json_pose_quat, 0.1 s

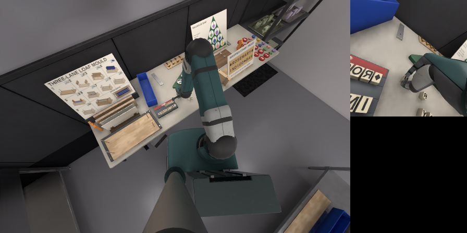R 539 119 23, 0 1 -100, 98 19 0, 4, tips 15 33 124, 16 59 125, 6 43 72. Base. Head -3 68. Camera -3 170 893, 37 -2 -93, -5 -100 0
{"arm": {"position": [0.539, 0.119, 0.023], "rotation": [0.005, -0.635, -0.772, -0.004], "gripper": 0.004, "thumb": [0.015, 0.033, 0.124], "index": [0.016, 0.059, 0.125], "middle": [0.006, 0.043, 0.072]}, "base": [0.000, 0.000, 0.000], "head": [-0.046, 1.187]}

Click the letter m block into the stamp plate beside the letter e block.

{"arm": {"position": [0.539, 0.119, 0.034], "gripper": 0.000, "thumb": [0.019, 0.062, 0.111], "index": [0.022, 0.032, 0.111], "middle": [0.006, 0.043, 0.069]}}
